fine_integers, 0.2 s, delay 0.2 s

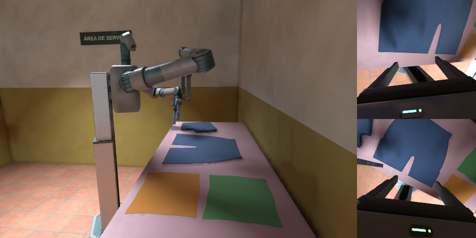R 425 -123 1214, 0 0 -100, 0 -100 0, 128. L 419 173 967, -21 -45 -87, 2 -89 46, 128. Base. Camera 54 -1541 1371, 21 95 -22, 97 -22 -2
42495,-12331,121415,31402,-4,-29,12800,41882,17308,96683,26501,-366,-2903,12800,0,0,0

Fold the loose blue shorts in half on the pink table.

42489,-12323,121400,31395,-6,-35,12800,44426,20472,94442,29186,-3112,-1348,12800,-2,6,-3
